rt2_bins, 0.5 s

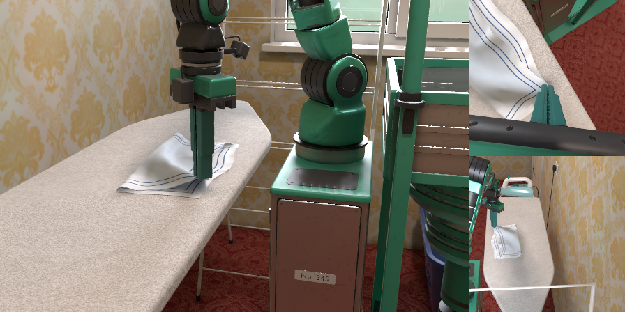R 432 396 877, 1 -1 -100, -77 64 -1, 2. Camera 172 1146 1171, 25 -91 -32, -96 -26 0

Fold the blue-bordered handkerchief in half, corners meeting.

0 130 141 116 127 129 116 205
